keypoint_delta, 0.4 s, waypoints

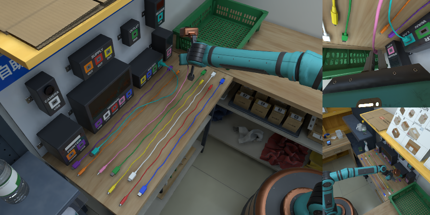R 128 812 944, -12 73 67, -99 -3 -14, 11. Camera 906, 0 78 63, 100 0 0

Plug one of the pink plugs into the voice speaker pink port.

R549498569389483479420484461
